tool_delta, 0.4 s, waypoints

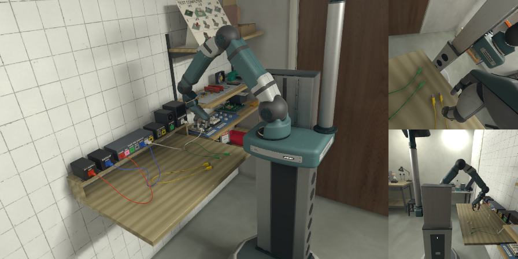R -29 590 1318, -22 98 4, 83 21 -52, 20, tips 15 23 124, 15 71 125, 7 44 74. Base. Camera 1589, -4 40 91, 99 11 0

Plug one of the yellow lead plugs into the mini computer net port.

R539526491482500516501t500500500i500500500m500500500 B500500500
